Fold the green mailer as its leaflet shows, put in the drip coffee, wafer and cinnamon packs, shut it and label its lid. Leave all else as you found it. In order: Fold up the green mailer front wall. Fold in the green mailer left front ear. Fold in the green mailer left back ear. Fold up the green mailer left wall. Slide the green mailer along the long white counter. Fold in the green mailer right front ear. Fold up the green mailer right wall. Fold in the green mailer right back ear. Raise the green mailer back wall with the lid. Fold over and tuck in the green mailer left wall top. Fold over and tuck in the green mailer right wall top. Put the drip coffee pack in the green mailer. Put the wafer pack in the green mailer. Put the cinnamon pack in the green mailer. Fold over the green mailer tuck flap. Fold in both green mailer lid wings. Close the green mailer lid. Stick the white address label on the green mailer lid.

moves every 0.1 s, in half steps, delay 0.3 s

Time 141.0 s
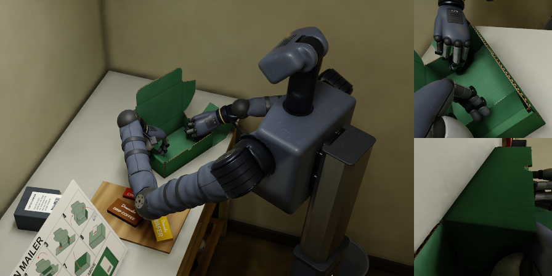C543 R493865657442563552431496428000t514540623i525553626m506550625r490543556l478542551e614819652 L463857615496600497428495431035t515478624i523428625m507427624r490459562l479460556e466821529

L493506500502500496500t501490499i499508499m500507499r500499499
L493506500502500496500t501489498i499509498m500507498r500500499
L494506499t501488498i499510498m500508498r500500499l501500499
L494506499t501487497i499510498m500508498
L496506501t501487496i499511497m500508498r500499499
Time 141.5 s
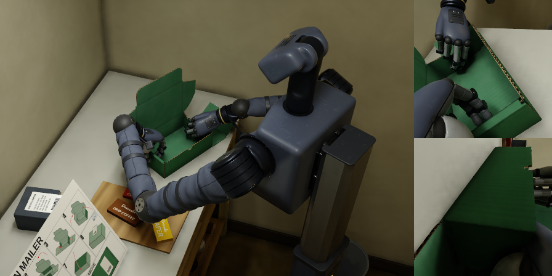C543 R493865657442563552431496428000t514540623i525553626m506550625r490543556l478542551e614819652 L462858614499600500428499430022t516471623i523433625m506433624r490459561l478460555e467821528

L496506501502500499500t501486495i499512496m499509497l500499499
L496506501t501485495i499512496m499509497r500499499
L496506501t501485495m499509497r500500499
L496506501t502485495i499512496m500509496r500500499l500500499
Lt502484495i498513496m500510496r500500499
